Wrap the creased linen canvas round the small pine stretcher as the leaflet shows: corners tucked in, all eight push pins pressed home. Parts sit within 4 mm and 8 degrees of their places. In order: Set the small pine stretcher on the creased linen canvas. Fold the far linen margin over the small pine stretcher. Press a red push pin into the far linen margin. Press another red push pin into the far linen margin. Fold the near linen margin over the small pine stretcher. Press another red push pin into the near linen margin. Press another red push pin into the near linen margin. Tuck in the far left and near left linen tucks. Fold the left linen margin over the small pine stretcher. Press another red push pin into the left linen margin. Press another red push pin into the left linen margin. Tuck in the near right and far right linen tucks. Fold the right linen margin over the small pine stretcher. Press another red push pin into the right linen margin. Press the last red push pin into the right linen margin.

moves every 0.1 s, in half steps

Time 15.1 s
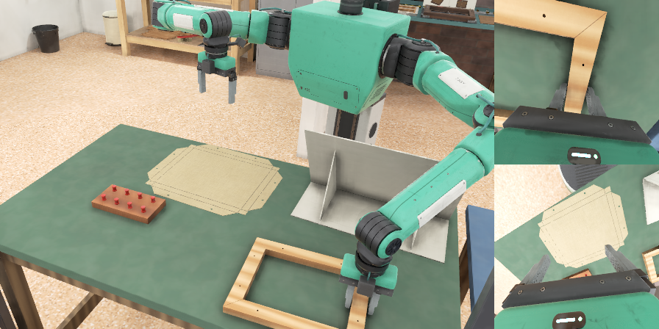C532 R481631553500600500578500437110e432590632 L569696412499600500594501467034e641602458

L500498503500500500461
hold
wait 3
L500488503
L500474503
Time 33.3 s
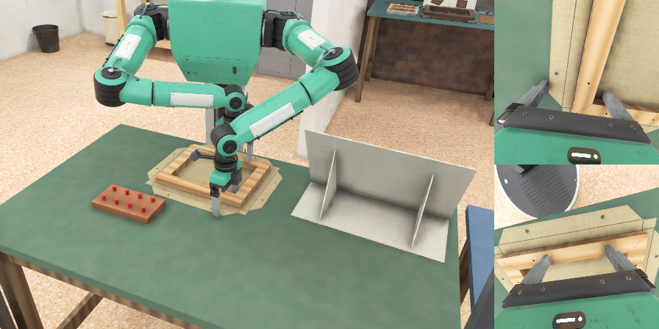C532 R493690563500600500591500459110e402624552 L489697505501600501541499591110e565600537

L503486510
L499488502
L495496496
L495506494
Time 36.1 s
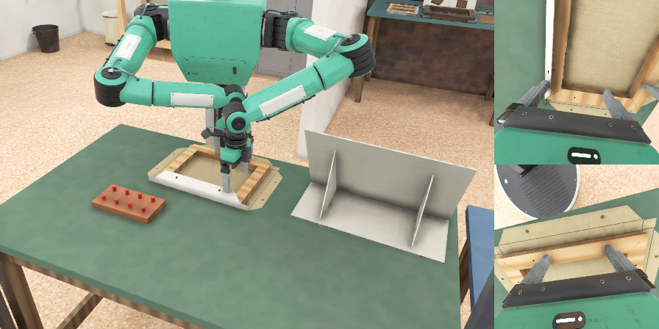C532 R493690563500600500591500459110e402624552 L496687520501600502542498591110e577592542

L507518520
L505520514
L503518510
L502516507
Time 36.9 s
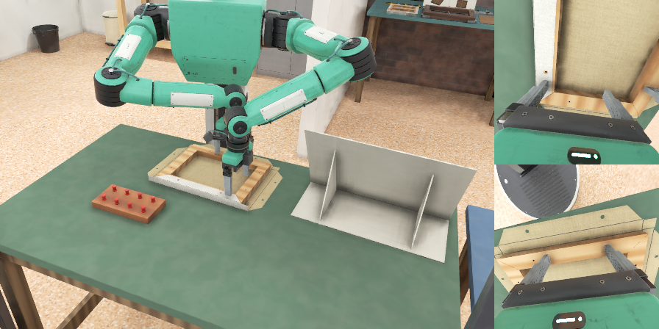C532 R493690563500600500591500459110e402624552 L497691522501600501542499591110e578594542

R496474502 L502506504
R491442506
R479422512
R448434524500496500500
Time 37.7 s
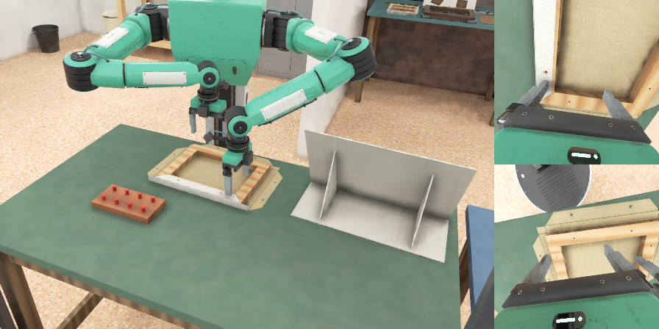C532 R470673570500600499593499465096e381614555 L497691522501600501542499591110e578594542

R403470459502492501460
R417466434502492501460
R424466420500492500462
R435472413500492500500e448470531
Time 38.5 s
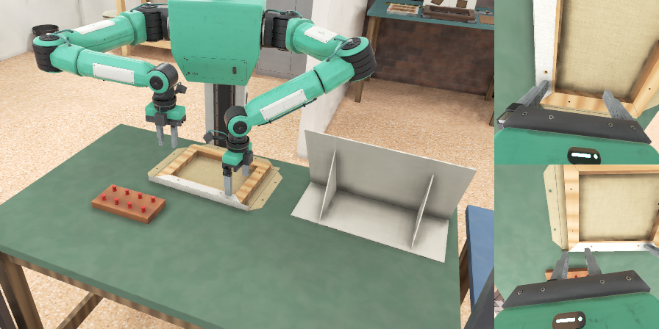C532 R443665534500600500597500476032e356605567 L497691523501600501542499591110e578594542

R472522396500494500500
R479530393499494502500
R485536395499492502500
R487538396497492500500
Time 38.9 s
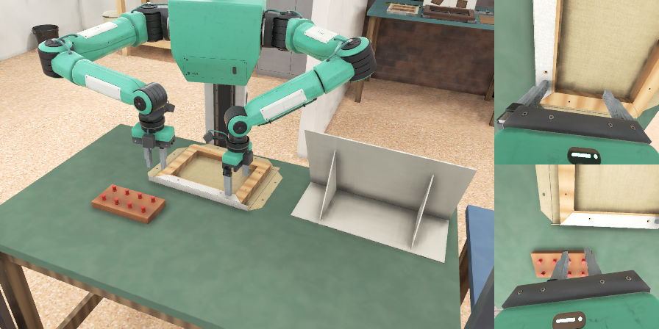C532 R439672512500600501598500481032e360608564 L497691523501600501541499591110e578594542

R487540402497494500500
R490546426497496500500
R495552456
R499544482
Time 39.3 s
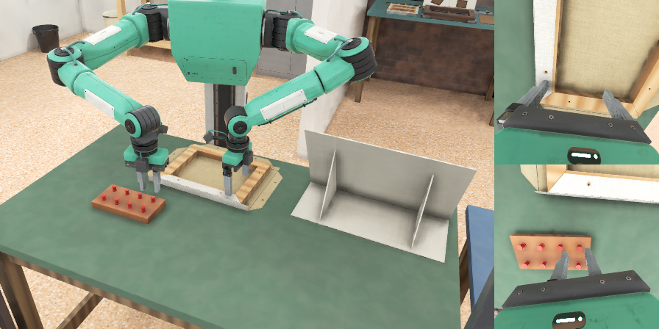C532 R437680498500600500599500483032e367613560 L497691523501600501541499591110e578594542

R501532496
R502516501
R500504503500498500500
hold
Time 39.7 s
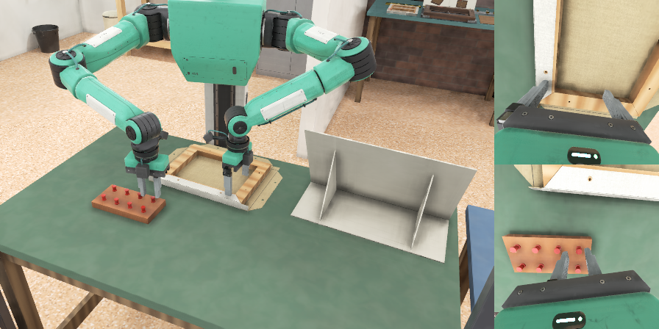C532 R437684498500600500599500484032e368615560 L497691523501600501541499591110e578594542

R500498503500500500500
hold
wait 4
R503504500
R507512498
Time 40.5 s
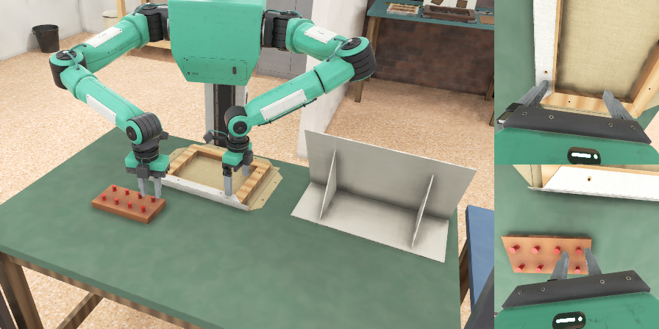C532 R438685498500600500599500484032e369615560 L497691523501600501541499591110e578594542

R506520499
R502524501
R499518502
R502510501
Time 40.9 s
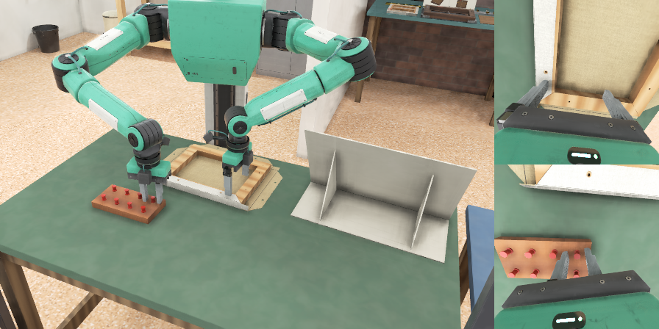C532 R438689497500600500599500484032e370617560 L497691523501600501541499591110e578594542

R502502501
hold
R499498502500500500468
hold
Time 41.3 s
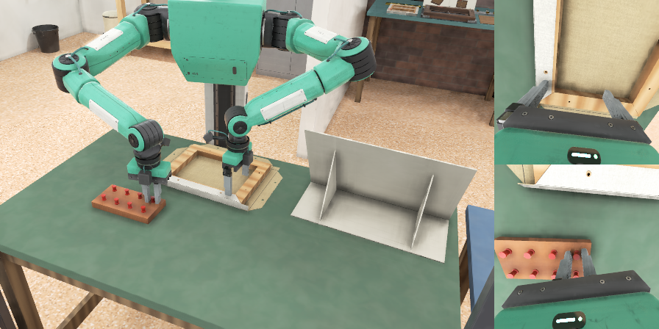C532 R438690497500600500599500484020e370618560 L497691523501600501541499591110e578594542

hold
hold
R500496503
R500482503
R500462503
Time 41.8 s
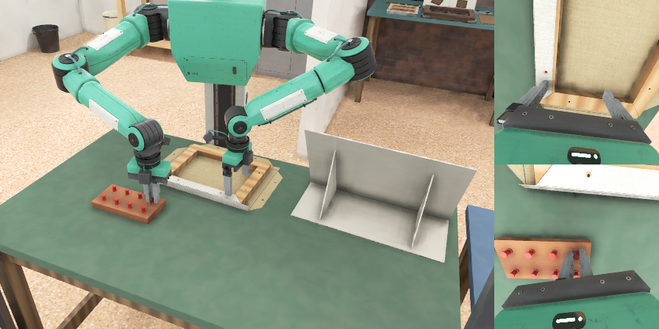C532 R438689497500600500599500484012e370617560 L497691523501600501541499591110e578594542

R507442515
R516434536e486462502
R530452564
R541476589
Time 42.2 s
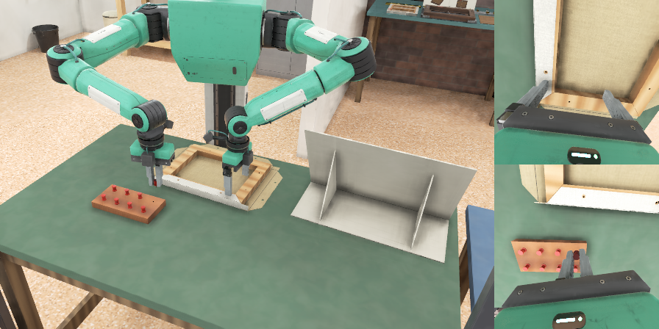C532 R441677504500600499599500484012e367610560 L497691523501600501541499591110e578594542

R549492603
R545498597
R533516574
R519532546
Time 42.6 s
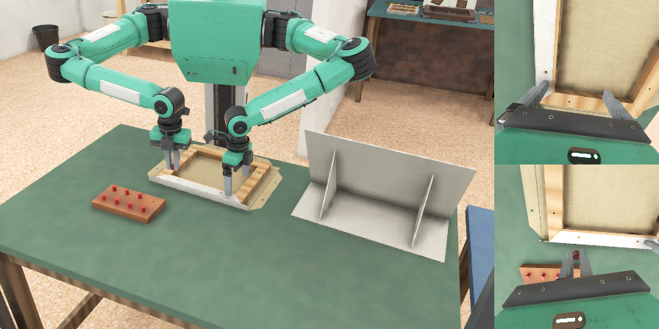C532 R450677523499600499599501484012e365611561 L497691523501600501541499591110e578594542

R509534521
R504528508
R500516503
hold
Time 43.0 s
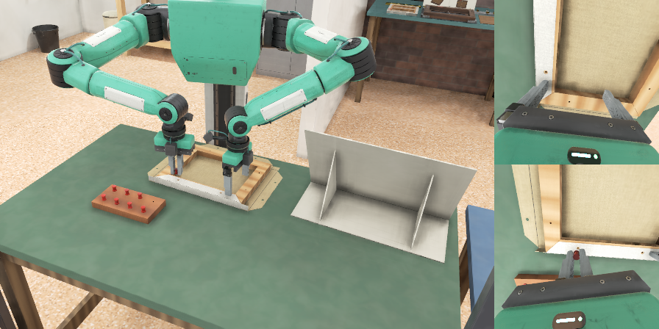C532 R451683526499600500599501484012e366614561 L497691523501600501541499591110e578594542

R500500500498500499500
R500498500
hold
R499498502
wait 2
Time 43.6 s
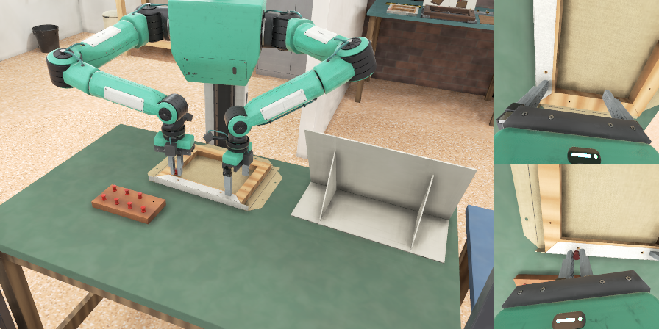C532 R451683526500600500599500484012e366614562 L497691523501600501542499591110e578594542

R503504500
R506508499
R504510501
R502510501
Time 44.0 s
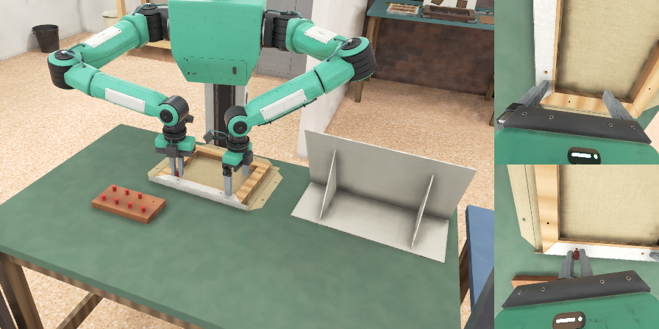C532 R452685525500600500599500484012e367615561 L497691523501600501542499591110e578594542

R499512502
R499512502
R499512502
R499510502
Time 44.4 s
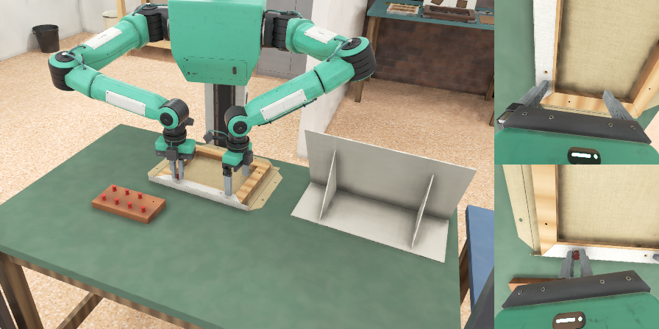C532 R452687525500600500599500484012e367617561 L497691523501600501542499591110e578594542

R499508502
hold
hold
R499510502
R499514502
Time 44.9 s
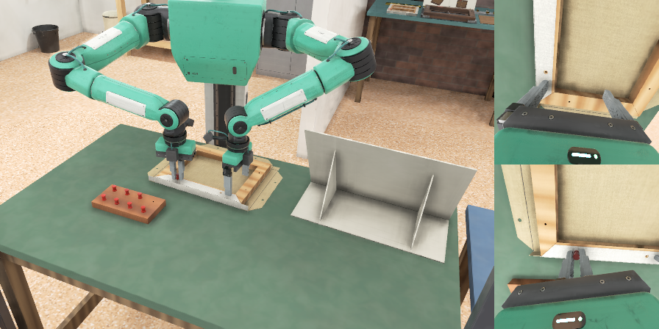C532 R452688525500600500599500484012e367617561 L497691523501600501542499591110e578594542

R499518502
R499520502
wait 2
R499508502
R499506502 L500506503
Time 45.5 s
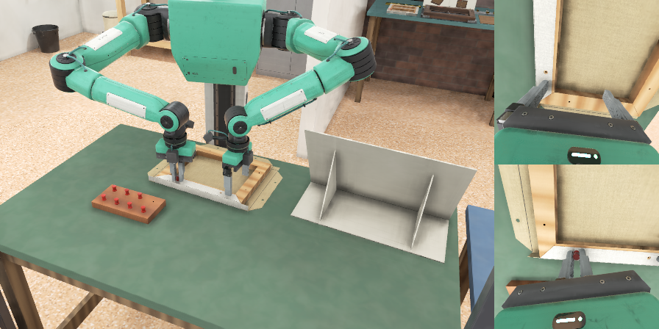C532 R452689525500600499599500484012e367618561 L497691523501600501542499591110e578594542

R496504495 L498506496
R493504490 L494506491
R493504490 L496506492
L498506496
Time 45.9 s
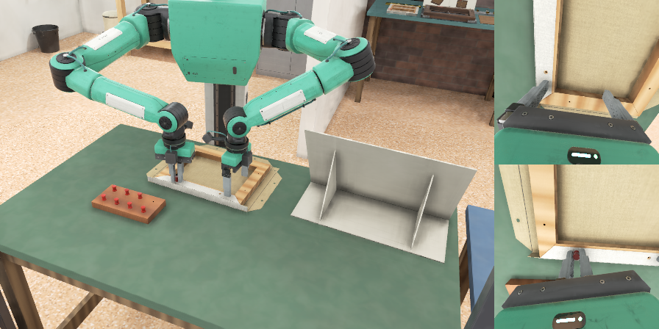C532 R451689524500600500599500484012e367618561 L496691521501600501542499591109e577594542

hold
hold
R498502499
R498498499500500500520
hold
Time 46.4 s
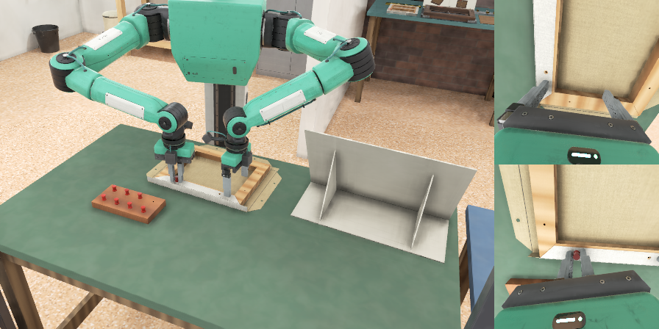C532 R451689524500600500599500484026e367618561 L496691521501600501542499591109e577594542

hold
hold
R499494502 L500504503
R499480502 L500488503
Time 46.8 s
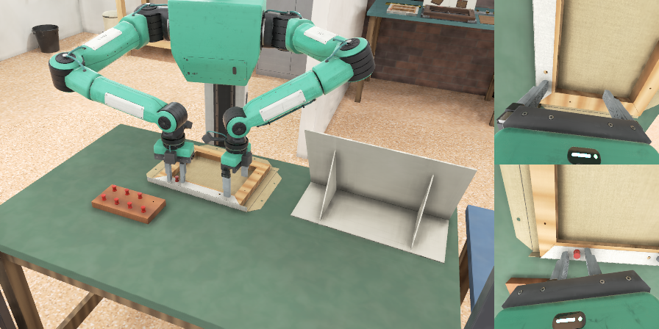C532 R451689524500600500599500484032e367617561 L496691521501600501542498591110e577594542

R498464499 L502468504
R487448488 L503438512
R469444475 L510422527500500500500e525456516
R444458452 L523440556497500500500e540462524
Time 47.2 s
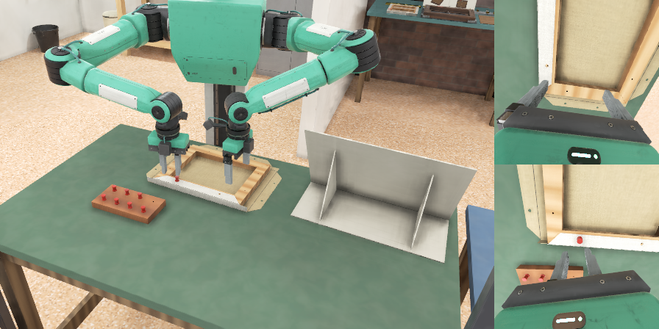C532 R448680520500600500599500484032e365612562 L497681523501600502542498591110e580588544

R425484436 L539470583496500502500e548478530
R417498427 L547494599
R421502428 L549498603496500502500
R440514446 L548504607
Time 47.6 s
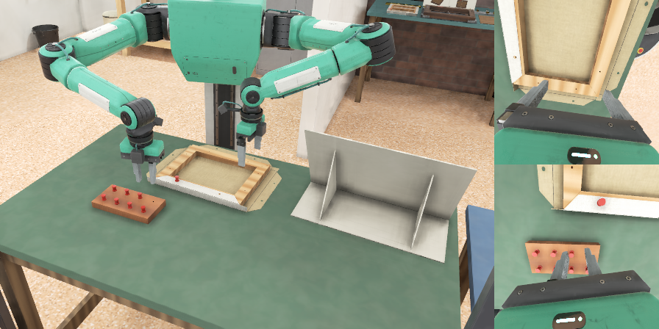C532 R431678504500600500599500484032e360611565 L508677545500600499542501591110e592585551

R464524469 L544508599497500500500e546506531
R484528488499500502500 L533524571497500500500
R492526497 L519540541
R499516502 L507540518
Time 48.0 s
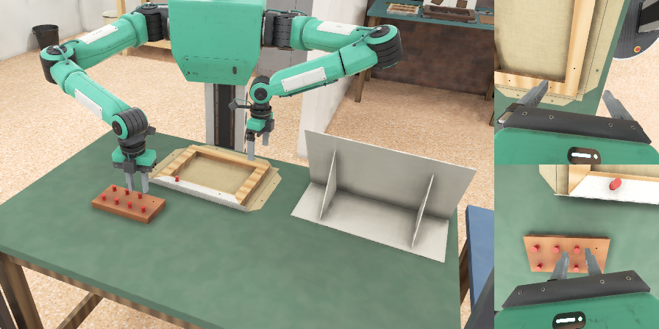C532 R428684501500600500599500484032e360613565 L514683557499600497542503591110e599588556

L502532507
L500516503
hold
hold
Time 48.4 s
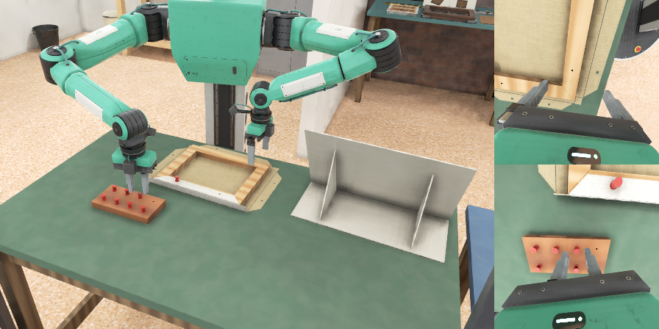C532 R428684501500600500599500484032e360614565 L514686557499600497542503591110e599591555

hold
L499500502
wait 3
R502506501
R500514500
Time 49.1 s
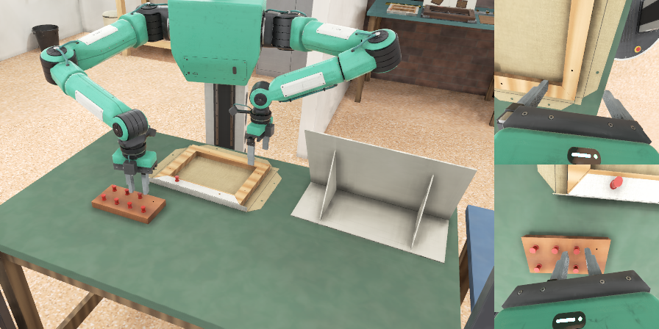C532 R428685501500600500599500484032e360614565 L514686557499600497542503591110e599591555

R499522502
R499524502
R500520503
R500510503
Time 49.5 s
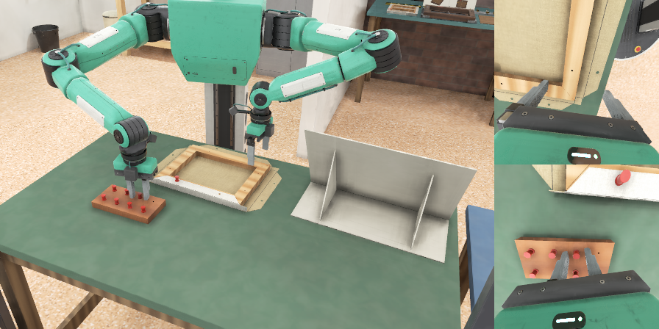C532 R428690501500600500599500484032e361616565 L514686557499600497542503591110e599591555

hold
hold
R499498502500500500468
hold
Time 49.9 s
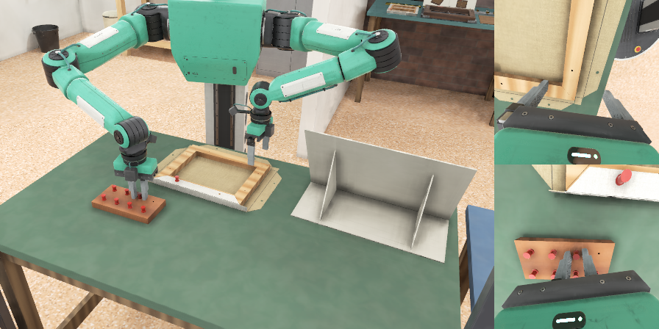C532 R428690501500600500599500484013e361616565 L514686557499600497542503591110e599591555

hold
hold
R500490503
R500476503
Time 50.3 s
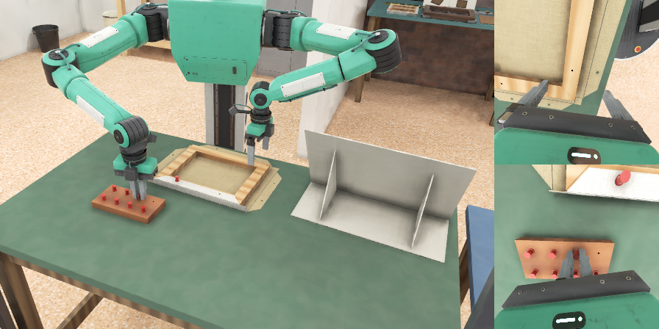C532 R428689501500600500599500484012e361616565 L514686557499600497542503591110e599591555

R505456504
R516440505
R541442505
R571460507
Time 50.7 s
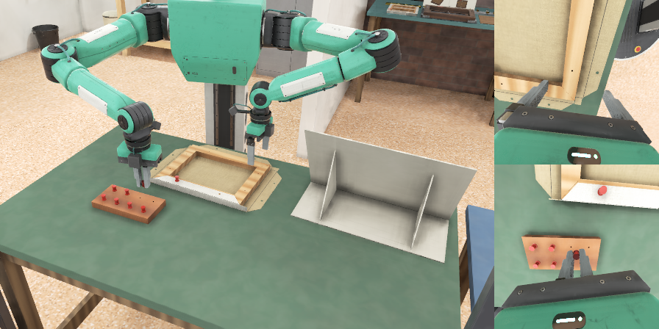C532 R432679502500600500599500484012e362611563 L514686557499600497542503591110e599591555

R595482512
R602492513
R605494515
R605496515
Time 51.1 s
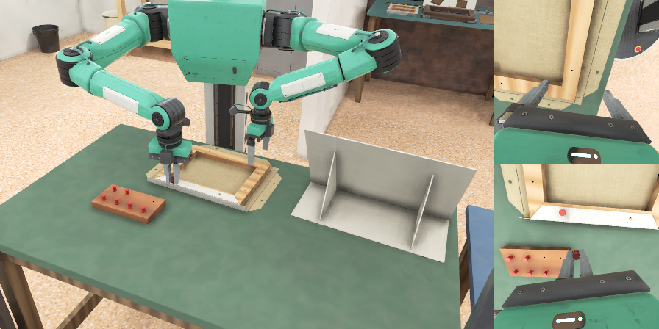C532 R455676504499600500599501484012e375611557 L514686557499600497542503591110e599591555

R603496515
R604496514
R601496514
R599500513
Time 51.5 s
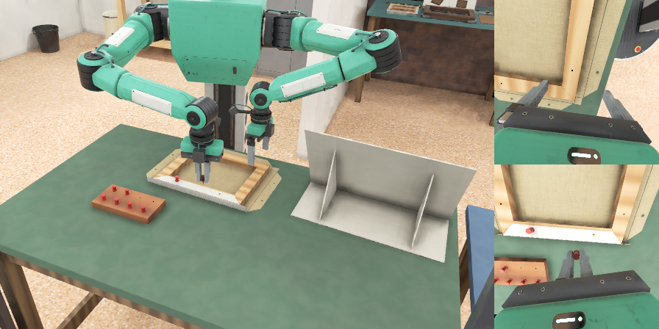C532 R476676507499600500599501484012e392612551 L514686557499600497542503591110e599591555

R578510512
R547526510
R518532506
R503528502
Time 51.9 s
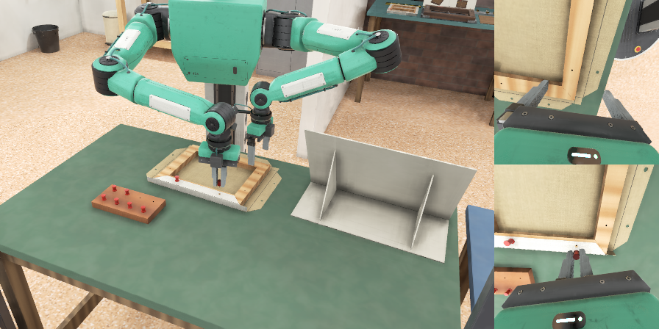C532 R486682508499600500599501484012e402615550 L514686557499600497542503591110e598591555

R499518502
hold
hold
hold
hold
